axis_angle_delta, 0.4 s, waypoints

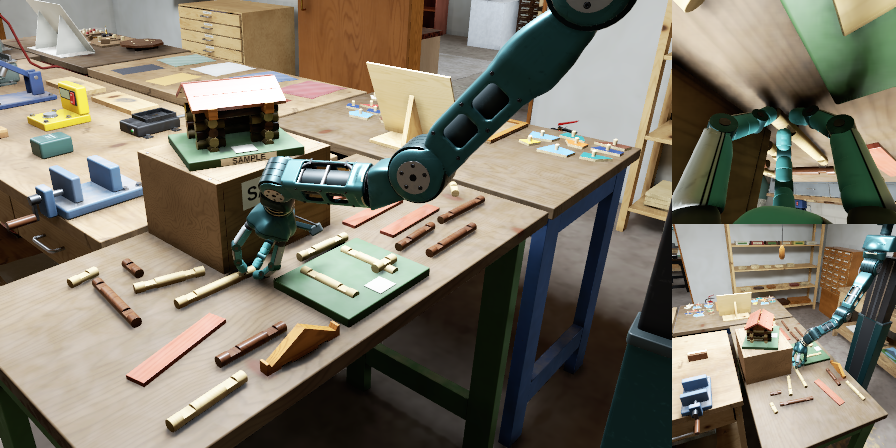R 626 68 23, 31 21 -93, -35 93 9, 19, tips 0 -18 153, 13 8 151, -16 9 153. Base. Camera -145 839 648, 53 -72 -44, -80 -59 1

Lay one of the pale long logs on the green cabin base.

position: 0.1 2.1 0.0; rotation: -0.79 0.55 0.27 0.5; gripper: 1.5; thumb: 0.0 0.3 -0.1; index: 0.0 0.0 0.0; middle: 0.3 -0.1 -0.1
